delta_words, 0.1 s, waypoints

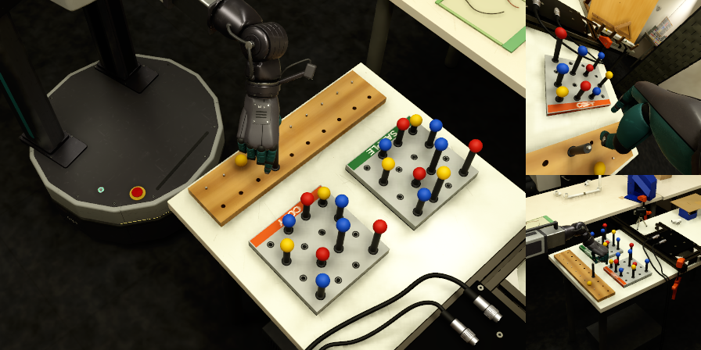R -1 1102 729, 1 100 -1, -8 -1 -100, 21, tips 14 19 122, 15 75 123, 6 35 83, -9 31 75, -19 32 68. Base. Camera 1239, -1 85 53, 100 1 0

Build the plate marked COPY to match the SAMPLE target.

R left 44 down 23 away 43 tipaway 0 close 1t500499500i500501500m500501503r500500501l501499499 B500500500
